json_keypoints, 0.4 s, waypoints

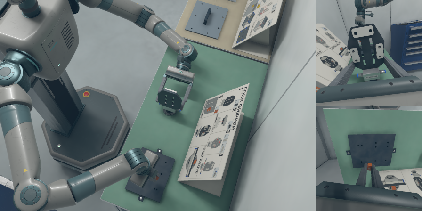R 639 -315 95, 21 10 -97, 16 98 13, 15. L 584 24 90, -1 -96 -27, -100 2 -2, 106. Base. Camera 770 -591 1415, -16 40 -90, 94 35 -1
{"right": {"points": [614.0, -326.1, 211.9, 636.5, -331.7, 92.9, 642.1, -297.6, 97.5]}, "left": {"points": [584.9, 139.8, 121.7, 521.0, 25.1, 88.7, 646.5, 23.2, 90.9]}, "base": [0.0, 0.0, 0.000]}

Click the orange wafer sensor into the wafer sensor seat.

{"right": {"points": [623.1, -285.6, 218.8, 612.1, -241.5, 107.3, 623.6, -226.5, 113.9]}, "left": {"points": [585.2, 140.3, 120.4, 526.4, 25.5, 87.6, 641.4, 23.8, 89.1]}}
